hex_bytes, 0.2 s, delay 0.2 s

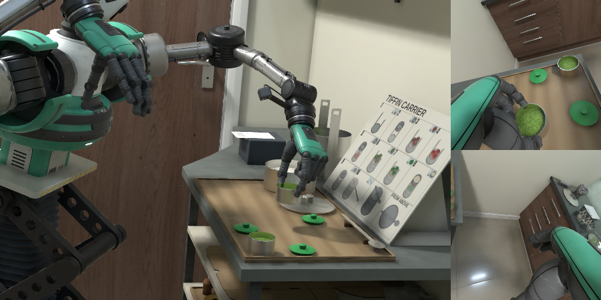R -163 224 1223, -1 100 1, 89 1 -46, 96, tips 15 -12 123, 21 106 124, 4 106 125, -13 107 122, -28 104 102. L 175 436 1540, -26 96 -12, -49 -3 87, 30, tips 15 -14 124, 15 -76 125, 6 -44 67, -10 -40 60, -21 -40 54. Base. Camera 535, 2 23 97, 100 -8 0

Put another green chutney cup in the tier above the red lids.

8008008008008008000008008008008008008008008008008008008008008008006B89C9747839809720D72800800800800800800800800800800800800800800800800800800
